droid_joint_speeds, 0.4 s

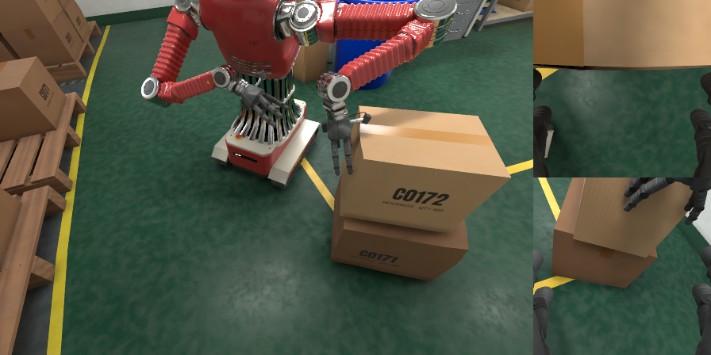R joints 80 10 -83 126 39 -50 80, 347 241 565, -4 89 -45, 88 25 41, 126, tips 18 -74 147, 18 74 147, -18 74 147, -18 -74 147. L joints 80 101 -67 138 -114 84 59, 398 498 514, 5 33 -94, 95 26 15, 126, tips 18 74 147, 18 -75 146, -18 -74 147, -18 74 147. Torso joints 38. Camera 1006 562 1092, -55 -33 -77, -47 88 -4

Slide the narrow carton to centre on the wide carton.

[0.00, 0.00, 0.00, 0.00, 0.00, 0.00, 0.00, 0.00, 0.000, 0.000, 0.000, 0.000, 0.000, 0.000, 0.000, 0.000, 0.000, 0.000, 0.000, 0.000, 0.11, 0.22, -0.18, -0.09, 0.01, -0.20, -0.27, 0.00, 0.000, 0.000, 0.000, 0.000, 0.000, 0.000, 0.000, 0.000, 0.000, 0.000, 0.000, 0.000, -0.001]
